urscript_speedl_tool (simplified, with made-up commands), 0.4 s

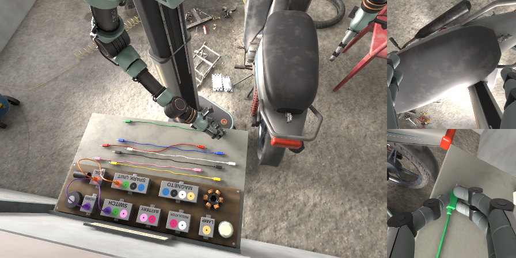R 39 825 341, 75 64 -18, 11 -39 -91, 6, tips 0 -11 145, 12 11 147, -12 13 147. L 501 623 590, 0 100 0, -65 0 -76, 126, tips 0 75 145, 12 -74 147, -12 -74 147. Base. Camera 844, -9 91 40, 100 10 0

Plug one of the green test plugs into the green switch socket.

right: speedl(in_tool([0.000, -0.002, 0.002, 0.00, 0.00, 0.00]), a=5)
right: rq_move(255)
right: set_thumb([0.000, 0.026, -0.013])
right: set_index([0.000, -0.021, -0.009])
right: set_middle([0.000, -0.019, -0.010])
left: speedl(in_tool([0.000, 0.000, 0.000, 0.00, 0.00, 0.00]), a=5)
left: rq_move(0)
left: set_thumb([0.000, 0.000, 0.000])
left: set_index([0.000, 0.000, 0.000])
left: set_middle([0.000, 0.000, 0.000])
set_base([0.000, 0.000, 0.000])
